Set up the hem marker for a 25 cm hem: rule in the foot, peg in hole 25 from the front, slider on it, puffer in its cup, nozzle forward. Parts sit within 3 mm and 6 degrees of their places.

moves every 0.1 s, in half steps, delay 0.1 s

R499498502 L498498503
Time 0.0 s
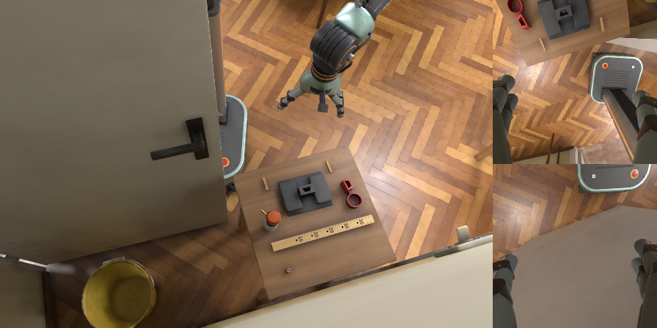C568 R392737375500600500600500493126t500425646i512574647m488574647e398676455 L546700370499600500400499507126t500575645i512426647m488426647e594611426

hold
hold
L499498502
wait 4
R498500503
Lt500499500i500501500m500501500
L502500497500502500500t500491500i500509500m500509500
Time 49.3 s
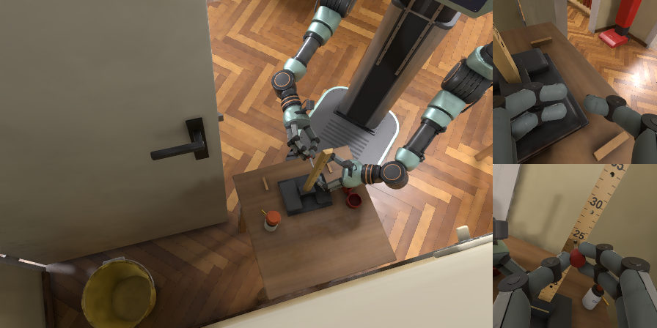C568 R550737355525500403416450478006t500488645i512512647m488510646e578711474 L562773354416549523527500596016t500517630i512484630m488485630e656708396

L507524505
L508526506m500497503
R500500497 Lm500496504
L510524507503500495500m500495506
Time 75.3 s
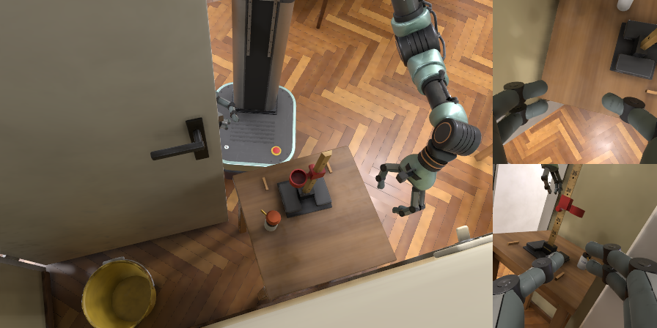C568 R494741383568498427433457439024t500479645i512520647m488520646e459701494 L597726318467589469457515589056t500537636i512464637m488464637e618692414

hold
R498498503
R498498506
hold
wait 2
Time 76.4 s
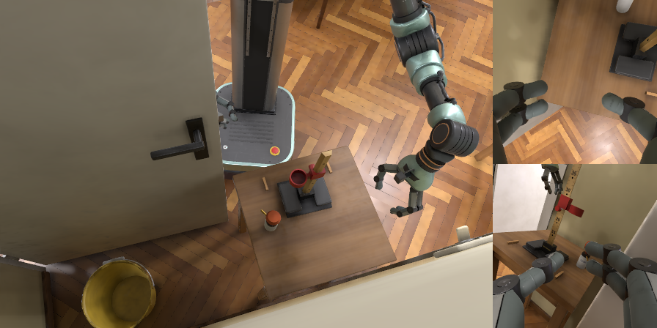C568 R492741384568498427433457439024t500479645i512520647m488520646e456701494 L595727318466589469458515589056t500537636i512464637m488464637e615692413

B512449483
L494496501 B513441480
B514437478
B514434477
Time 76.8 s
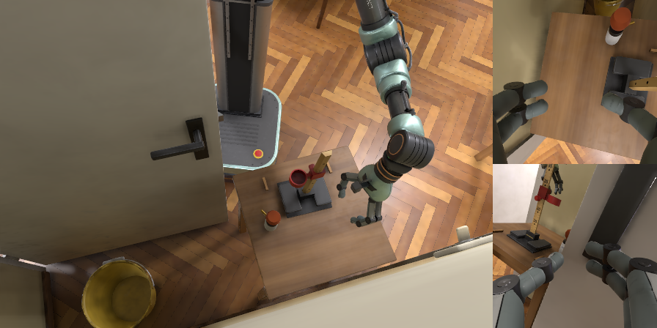C568 R466741382564498424430457442024t500479645i512520647m488520646e437701494 L566726311466589471462515591056t500537636i512464637m488464637e592692406

B514434477
B513438479
B513444481
B511452483
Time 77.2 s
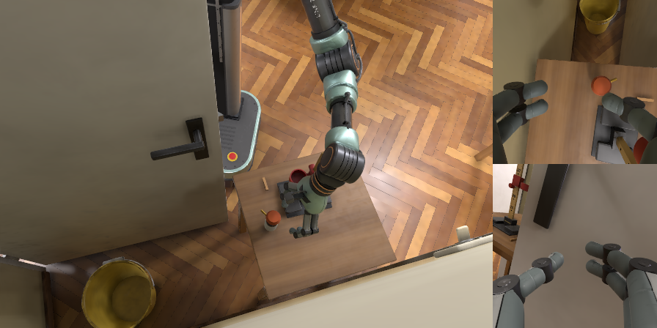C568 R429741383559498419426457448024t500479645i512520647m488520646e406701496 L524726305464589473469516594056t500537636i512464637m488464637e553692396

B509462486
B506474490
B503485495
hold
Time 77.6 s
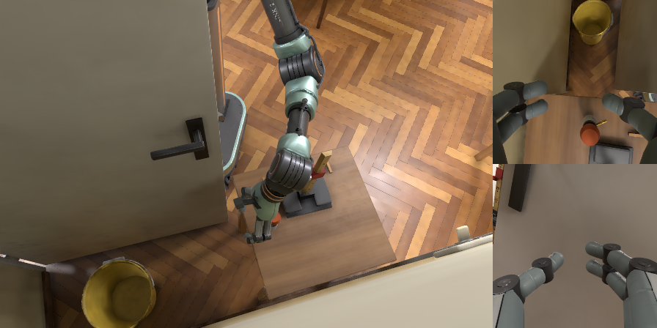C568 R411741384556498417424458450024t500479645i512520647m488520646e395701498 L502726302463589474472516595056t500537636i512464637m488464637e539692394

hold
hold
hold
hold
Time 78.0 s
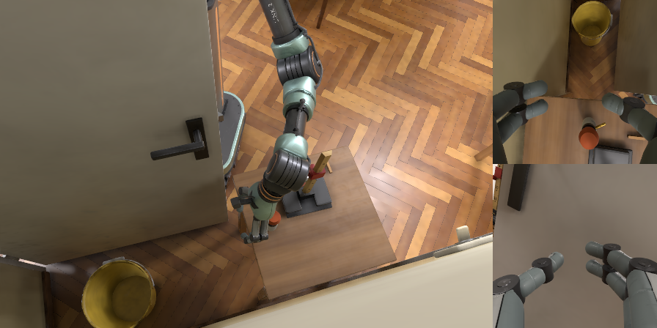C568 R412741384556498417425457450024t500479645i512520647m488520646e395701498 L504727303462589474472515595057t500537636i512464637m488464637e539692394

hold
hold
hold
hold
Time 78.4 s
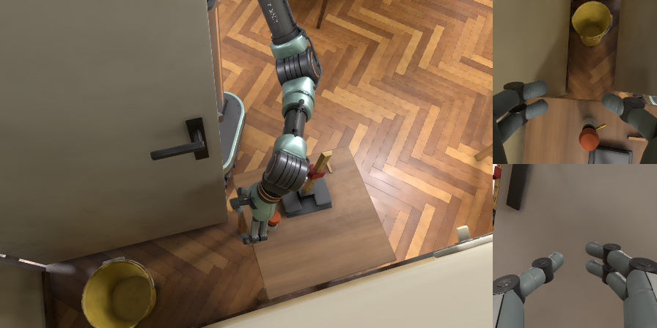C568 R411741384556498417424457450024t500479645i512520647m488520646e395701498 L503726302463589474472515595057t500537636i512464637m488464637e539692394

hold
L507506505501502496500
L513516509504502491500
L529532518510504482500
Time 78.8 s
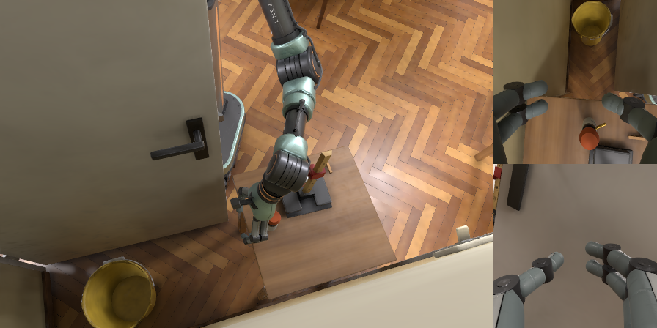C568 R411741384556498417424457450024t500479645i512520647m488520646e395701498 L503727303463590475473516595057t500537636i512464637m488464637e539692394

L543546523514508473500
L555560529519510467500
L560566533521510466500
L560564533520508468500
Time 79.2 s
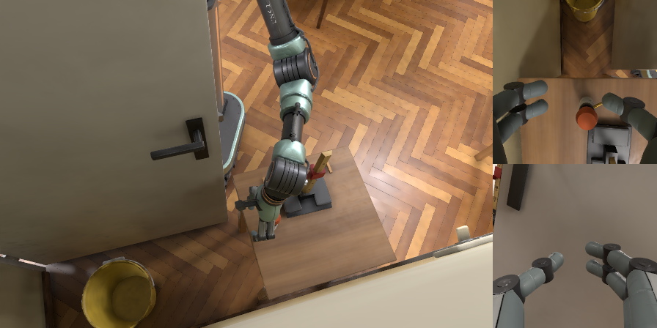C568 R411741384556498417424457450024t500479645i512520647m488520646e395701498 L512737307478596485480511597057t500537636i512464637m488464637e536693393

L553554530518506471500
L538536522512506479500
L521520515508504486500
L510508507
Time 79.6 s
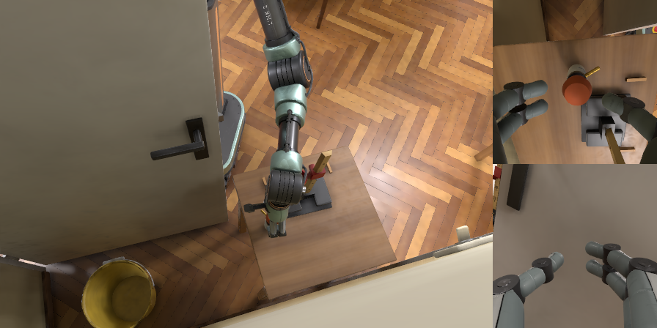C568 R411741384556498417424457450024t500479645i512520647m488520646e395701498 L524749313498600499487501599057t500537636i512464637m488464637e532695393

hold
hold
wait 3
L497498500
hold
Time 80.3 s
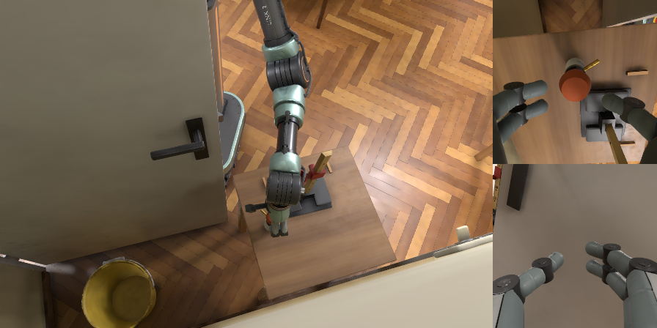C568 R411741384556498417424457450024t500479645i512520647m488520646e395701498 L525750313500600500487500599057t500537636i512464637m488464637e532695393

hold
hold
L499508502
L500522503
L499538502
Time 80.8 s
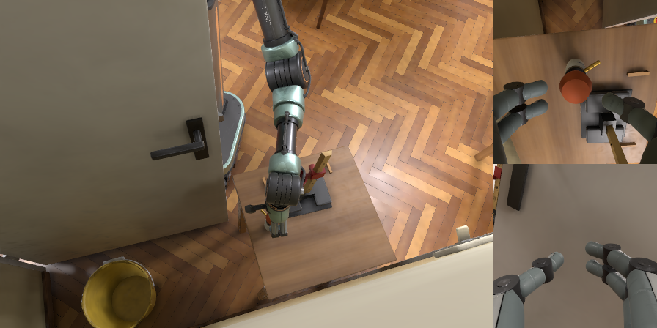C568 R411741384556498417424457450024t500479645i512520647m488520646e395701498 L525752313500600500487500599057t500537636i512464637m488464637e531695393

L499552502
L499556502
L500554503
L500544503
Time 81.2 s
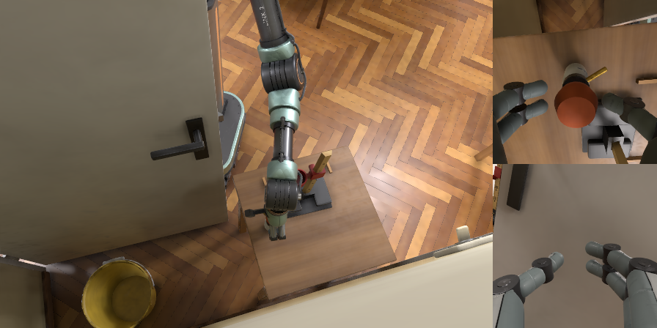C568 R411741384556498417424457450024t500479645i512520647m488520646e395701498 L525762313500600500487500599057t500537636i512464637m488464637e529696393

L500534503
L499522502
L499514502
L499506502
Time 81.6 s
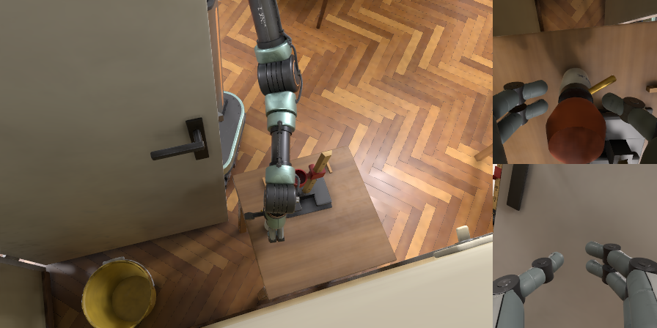C568 R411741384556498417424457450024t500479645i512520647m488520646e395701498 L525770313500600500487500599057t500537636i512464637m488464637e526697392

hold
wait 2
Lt500495495i500504494m500505494
Lt500495494
Li500504495m500504495
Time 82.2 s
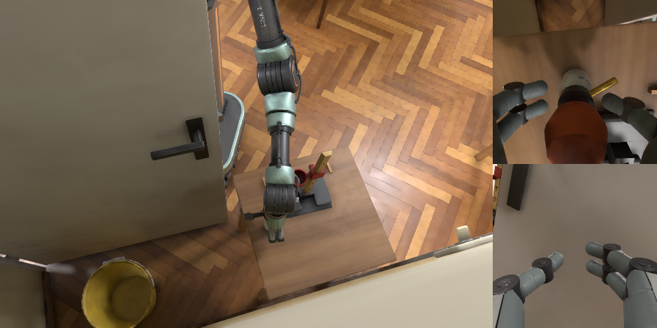C568 R411741384556498417424457450024t500479645i512520647m488520646e395701498 L525770313500600500487500599051t500535633i512467633m488467634e526697392

Li500504498m500504498
Li500504499m500504499
Lt500499500i500505500m500505500
Lt500497500i500505500m500505500
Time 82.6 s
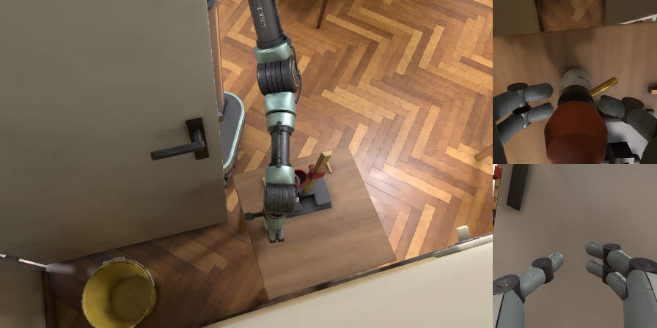C568 R411741384556498417424457450024t500479645i512520647m488520646e395701498 L525770313500600500487500599043t500532629i512472630m488472630e526697392

Li500505500m500505500
Lt500493500i500505500m500505500
Li500505500m500505500
Li500505500m500505500
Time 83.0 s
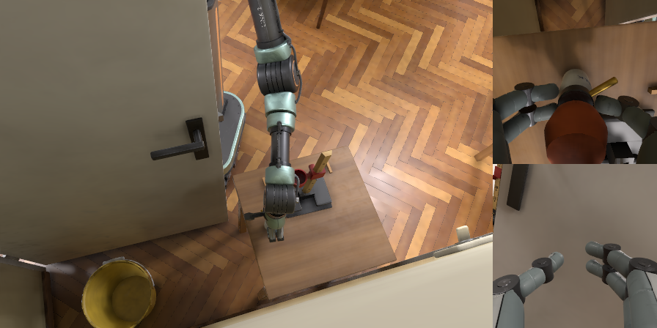C568 R411741384556498417424457450024t500479645i512520647m488520646e395701498 L525770313500600500487500599032t500526630i512478630m488478631e526697392

Lt500502500i500505500m500500501
Li500502501m500499500
Lt500498499i500500499m500502499
Lt500494498i500501499m500504498
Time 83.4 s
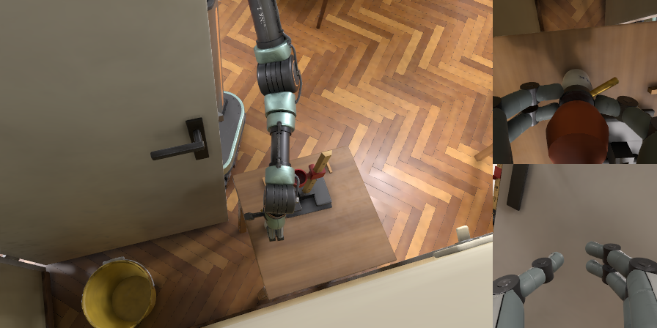C568 R411741384556498417424457450024t500479645i512520647m488520646e395701498 L525770313500600500487500599031t500528630i512481631m488478631e526697392

Lt500496499i500500499m500503499
hold
Li500501499m500503499
Lt500497499i500502499
Lt500496499i500503499m500505499
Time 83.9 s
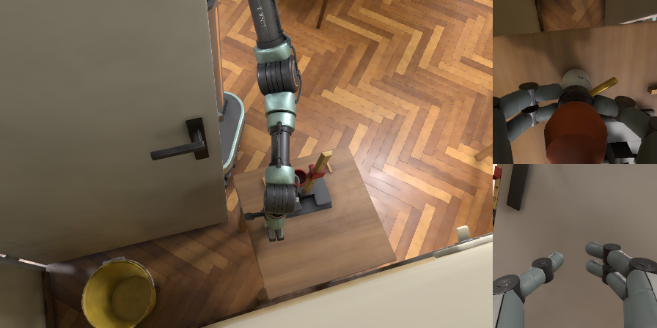C568 R411741384556498417424457450024t500479645i512520647m488520646e395701498 L525770313500600500487500599030t500526629i512480630m488479631e526697392

Lt500495499
L499494502
L500486503
L500470503
L499450504500502500500
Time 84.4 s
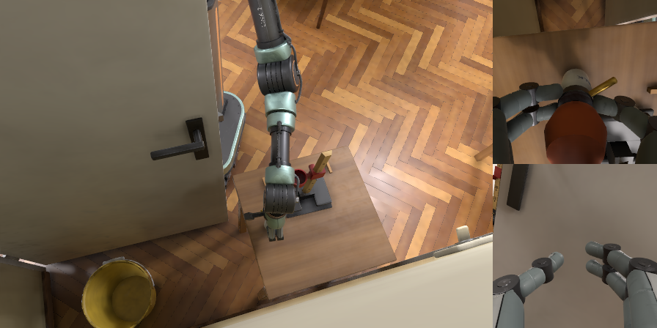C568 R411741384556498417424457450024t500479645i512520647m488520646e395701498 L525768313500600500487500599029t500525630i512480630m488479631e527697392

L497426508500506503500
L496404512499512504500i500504499m500505498
L496388517497520508500t500495498m500506498
L498378520495526507500m500506497
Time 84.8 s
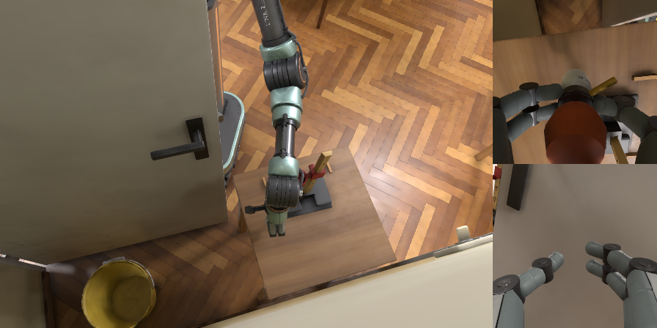C568 R411741384556498417424457450024t500479645i512520647m488520646e395701498 L524752315498600499493501600029t500525630i512481630m488479631e534695395

L504376522492528504500
L510376524489532502500
L519382533488534499500t500494498
L529386542492536497500
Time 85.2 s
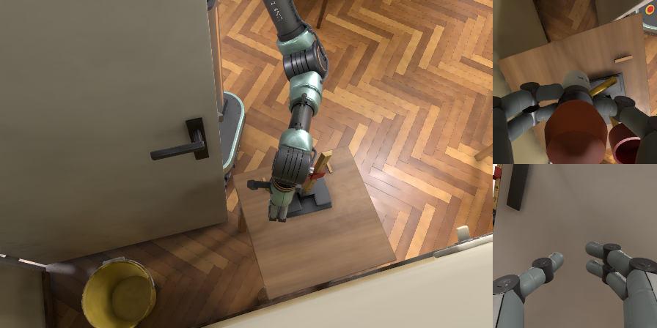C568 R411741384556498417424457450024t500479645i512520647m488520646e395701498 L525727319495600493514508599028t500525630i512481631m488479631e550687399

L541406553500536493500
L555438561510532490500
L554476555515524489500
L540502540513514492500
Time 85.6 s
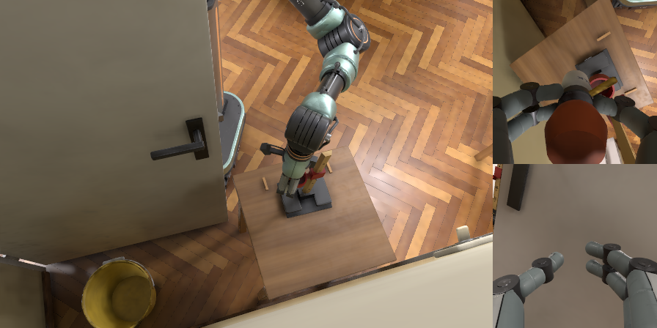C568 R411741384556498417424457450024t500479645i512520647m488520646e395701498 L535711330499600495537505593028t500525630i512481631m488479631e569668404

L523516523508506496500
L510518510
L500510503503500500500
hold
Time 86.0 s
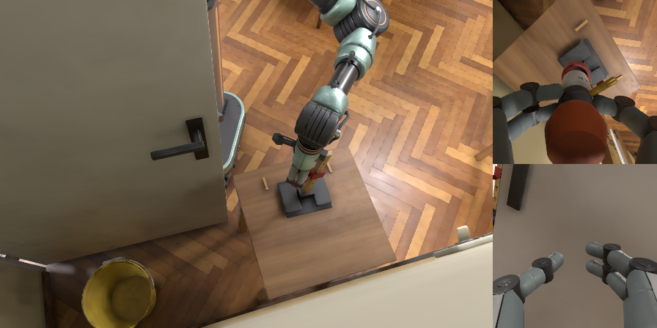C568 R411741384556498417424457450024t500479645i512520647m488520646e395701498 L539715334502600500542499591028t500525630i512481631m488479631e570667406

L499498502
hold
hold
L499500502500498500500
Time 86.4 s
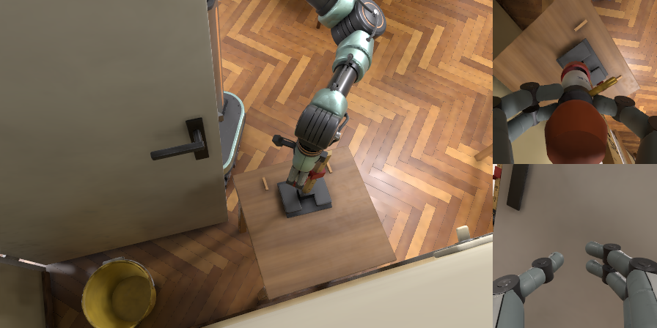C568 R411741384556498417424457450024t500479645i512520647m488520646e395701498 L540715334502600501542498591028t500525630i512481631m488479631e570667406

L499502502502498504500
L499506502502498504500
L500508503
L500510503
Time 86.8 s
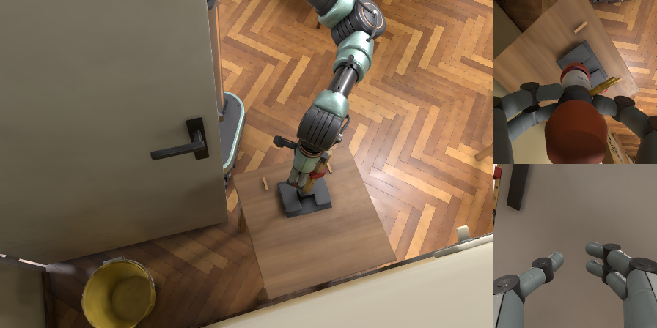C568 R411741384556498417424457450024t500479645i512520647m488520646e395701498 L540716334500600502540498591028t500525630i512481631m488479631e570668406

L499508502
L498508503
L498510503
L499510502
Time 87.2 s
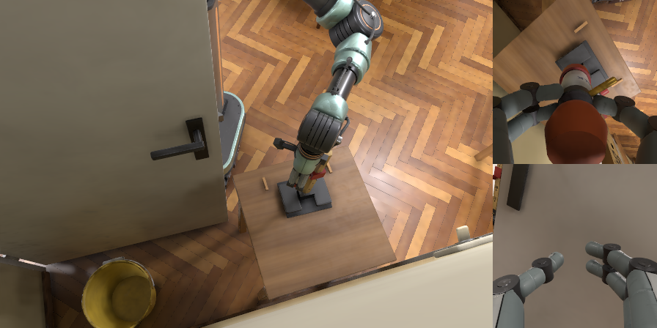C568 R411741384556498417424457450024t500479645i512520647m488520646e395701498 L540719334500600502540498591028t500525630i512481631m488479631e569669406

L499510502
L499508502
L498508503
L498508503
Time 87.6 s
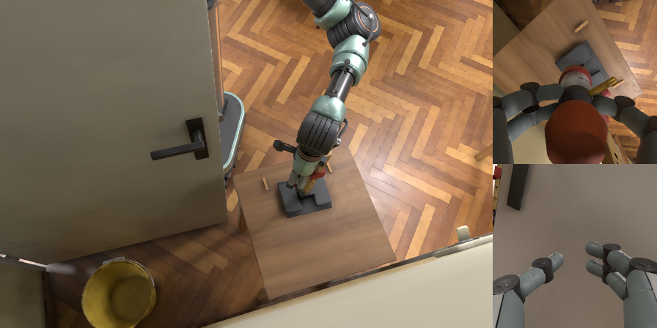C568 R411741384556498417424457450024t500479645i512520647m488520646e395701498 L540721334500600502540498591028t500525630i512481631m488479631e568671407

L499508502
hold
L498496503
hold
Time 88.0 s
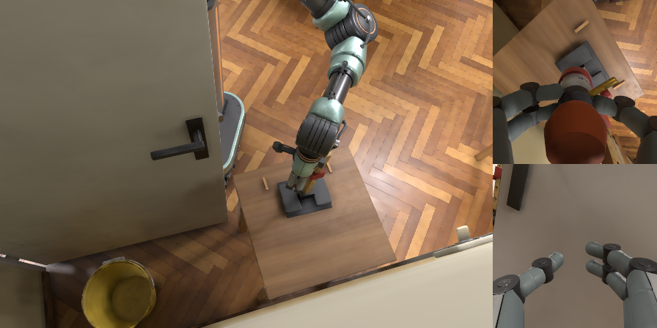C568 R411741384556498417424457450024t500479645i512520647m488520646e395701498 L540723334500600502540498591028t500525630i512481630m488479631e567672407

hold
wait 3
Lt500496498m500504498
L500498503t500499500i500501500m500502500
Lt500501500i500499500m500499500
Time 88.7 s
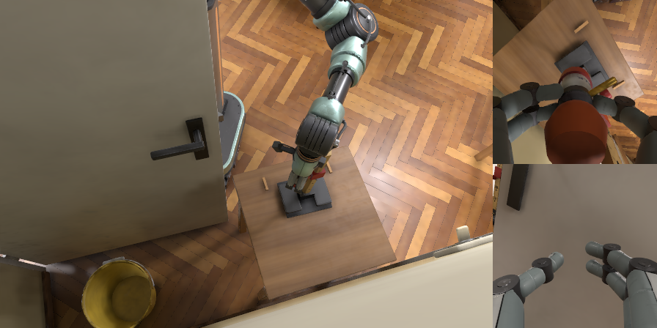C568 R411741384556498417424457450024t500479645i512520647m488520646e395701498 L540723334500600502540498591028t500525630i512481631m488479631e568672407

Lt500502500i500498500m500498500
L499498502t500503500i500496500m500497500
Lt500504500i500495500m500496500
Lt500508501i500489500m500491500
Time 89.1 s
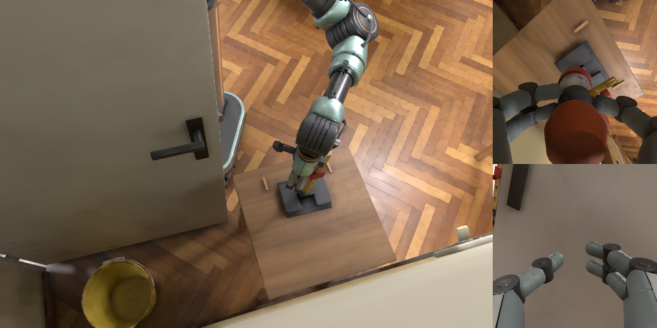C568 R411741384556498417424457450024t500479645i512520647m488520646e395701498 L540723334500600502540498591034t500528630i512478631m488476631e568672407

Lt500505500
hold
hold
hold
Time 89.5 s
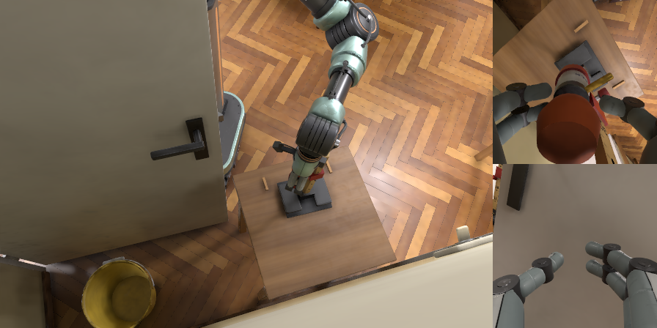C568 R411741384556498417424457450024t500479645i512520647m488520646e395701498 L540723334500600502540498591048t500534630i512468631m488468631e568672407

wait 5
L499496502
L499490502
L499482502
L499468502
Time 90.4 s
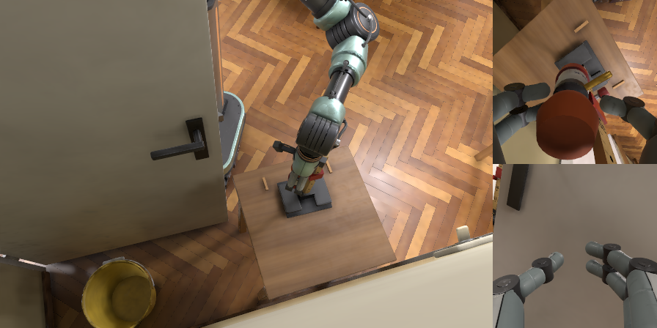C568 R411741384556498417424457450024t500479645i512520647m488520646e395701498 L540721334500600502540498591049t500534630i512468631m488468631e568671407

L499456502
L497446500
L497442500
L499440502
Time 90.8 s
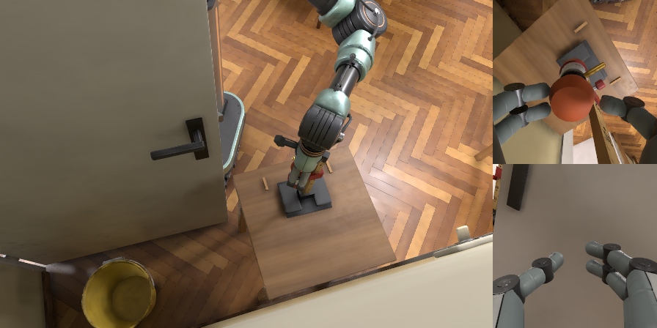C568 R411741384556498417424457450024t500479645i512520647m488520646e395701498 L540711334500600502540498591049t500534630i512468631m488468631e571665405

L498438503
L491444506502500501500
L482452515502502504500
L463470528504504508500
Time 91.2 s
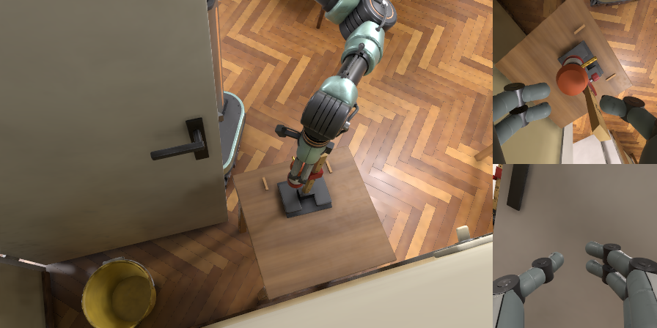C568 R411741384556498417424457450024t500479645i512520647m488520646e395701498 L538700335499600503541498591049t500534630i512468631m488468631e573658403

L450486540508506510500
L452496537508506510500
L466498527504504508500
L482498515
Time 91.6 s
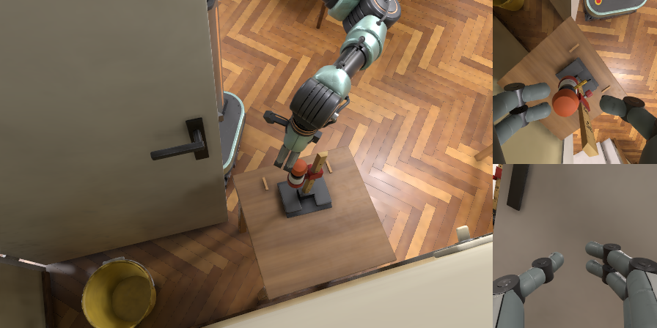C568 R411741384556498417424457450024t500479645i512520647m488520646e395701498 L530699341493600507544497590049t500534630i512468631m488468631e574656404

L493498507
hold
hold
hold
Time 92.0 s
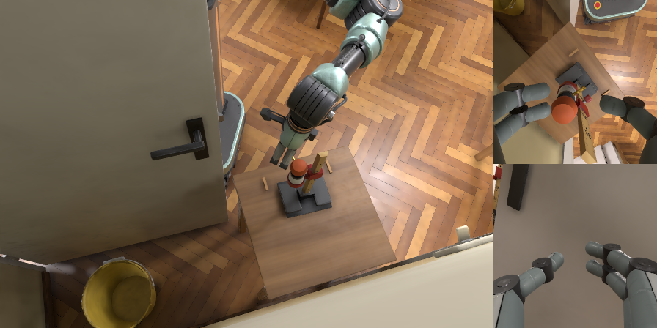C568 R411741384556498417424457450024t500479645i512520647m488520646e395701498 L529699342492599507544497589049t500534630i512468631m488468631e574656404

hold
hold
hold
hold
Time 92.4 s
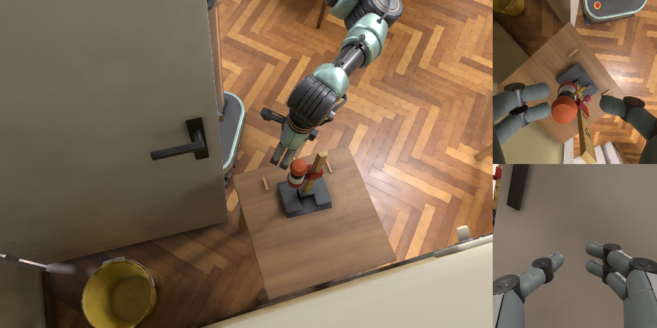C568 R411741384556498417424457450024t500479645i512520647m488520646e395701498 L529699342492599507544497590049t500534630i512468631m488468631e574656404

hold
hold
hold
hold
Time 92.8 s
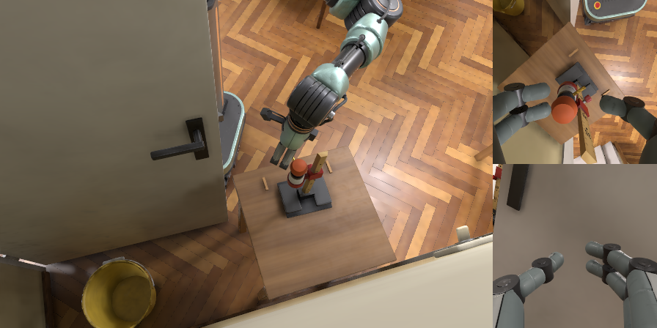C568 R411741384556498417424457450024t500479645i512520647m488520646e395701498 L529699342492599507544497590049t500534630i512468631m488468631e574656404

done
